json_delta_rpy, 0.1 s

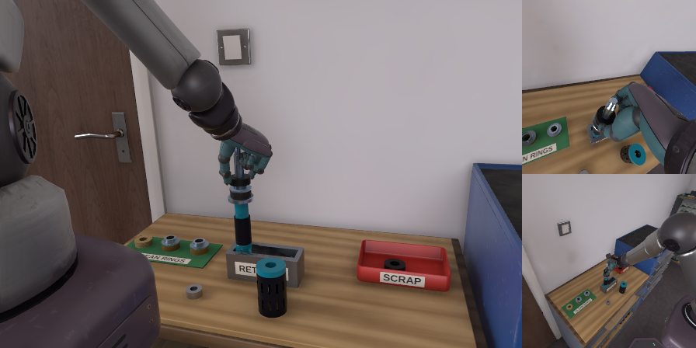R 597 7 227, 24 29 -93, 77 -64 0, 22, tips 15 21 124, 15 72 125, 6 43 65, -10 41 58, -21 40 53. Base. Camera -117 -279 466, 90 31 -30, 31 -95 -5

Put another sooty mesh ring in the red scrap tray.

{"arm": {"position": {"x": -0.2, "y": 0.5, "z": 14.0}, "grip": 0.07}}
